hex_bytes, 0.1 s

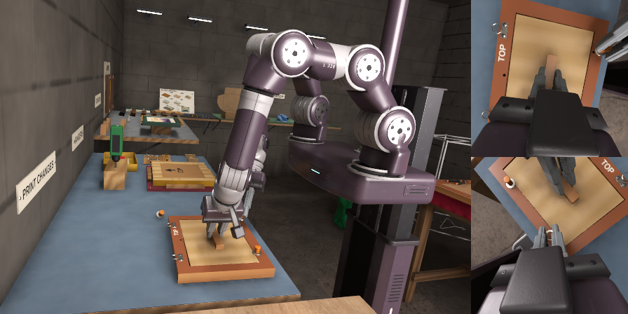R 52 365 896, -14 83 -55, -97 0 26, 13. L -16 388 809, -14 85 51, 96 0 27, 19. Base. Camera 1310, 2 22 97, 100 -10 0

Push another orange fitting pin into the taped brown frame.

7F17FC81E800800800FFF800800800800800800FFF800800800
